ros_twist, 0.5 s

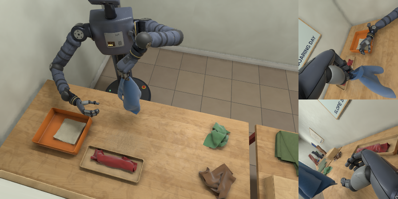R 566 -142 190, 0 99 -12, 100 0 0, 33, tips 15 23 124, 21 70 125, 4 70 125, -12 71 122, -27 73 109. L 552 72 457, 0 -1 -100, -36 93 -1, 0, tips 13 -39 125, 21 -50 125, 5 -46 124, -12 -46 122, -28 -49 110. Base. Camera 1196 131 1219, -53 5 -85, 11 99 -1

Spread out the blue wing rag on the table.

right_twist: {linear: {x: 0.000, y: 0.000, z: 0.000}, angular: {x: 0.00, y: 0.00, z: 0.00}}
right_gripper: {position: 0.033}
right_thumb: {thumb_x: 0.000, thumb_y: 0.000, thumb_z: 0.000}
right_index: {index_x: 0.000, index_y: 0.000, index_z: 0.000}
right_middle: {middle_x: 0.000, middle_y: 0.000, middle_z: 0.000}
right_ring: {ring_x: 0.000, ring_y: 0.000, ring_z: 0.000}
right_little: {little_x: 0.000, little_y: 0.000, little_z: 0.000}
left_twist: {linear: {x: 0.000, y: 0.000, z: 0.000}, angular: {x: 0.00, y: 0.00, z: 0.00}}
left_gripper: {position: 0.000}
left_thumb: {thumb_x: 0.000, thumb_y: 0.000, thumb_z: 0.000}
left_index: {index_x: 0.000, index_y: 0.000, index_z: 0.000}
left_middle: {middle_x: 0.000, middle_y: 0.000, middle_z: 0.000}
left_ring: {ring_x: 0.000, ring_y: 0.000, ring_z: 0.000}
left_little: {little_x: 0.000, little_y: 0.000, little_z: 0.000}
cmd_vel: {linear: {x: 0.000, y: 0.000}, angular: {z: 0.000}}
